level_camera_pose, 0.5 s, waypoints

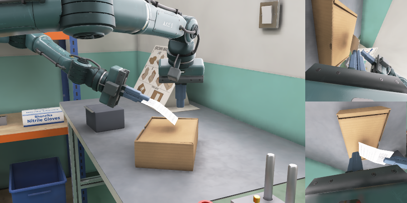R 72 197 852, 2 93 36, -100 0 4, 0. L -26 202 911, 91 38 -18, 37 -93 -7, 0. Base. Camera 358, 0 22 97, 100 1 0
R518549463502593536400500504000 L494550478591538482537407493000 B500500500

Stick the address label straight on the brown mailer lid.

R520554469502593536400501504000 L500558471593531482531405495000
